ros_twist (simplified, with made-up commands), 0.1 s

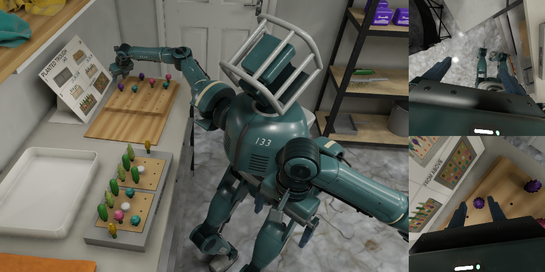R 42 -888 110, 0 -47 -88, -100 1 0, 48. L 320 259 352, 0 0 -100, 0 -100 0, 110. Base. Camera 727 416 960, -54 -53 -66, -71 70 2

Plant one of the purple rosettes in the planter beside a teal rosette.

right_twist: {linear: {x: 0.000, y: 0.000, z: 0.000}, angular: {x: 0.00, y: 0.00, z: 0.00}}
right_gripper: {position: 0.048}
left_twist: {linear: {x: 0.000, y: 0.000, z: 0.000}, angular: {x: 0.00, y: 0.00, z: 0.00}}
left_gripper: {position: 0.110}
cmd_vel: {linear: {x: 0.000, y: 0.000}, angular: {z: 0.00}}
